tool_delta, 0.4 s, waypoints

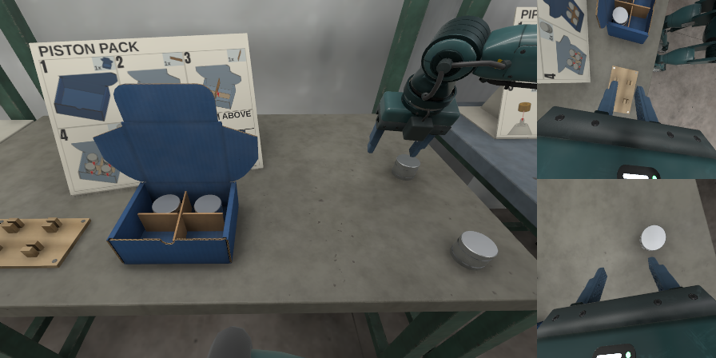R 252 276 422, 5 94 34, 99 1 -16, 72. L -411 159 267, 43 90 0, 1 -1 -100, 30. Base. Head -7 40. Camera 1192, 0 65 76, 100 0 0

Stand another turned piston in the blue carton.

R538565516498501503500 L499500500 B500500500 E501500
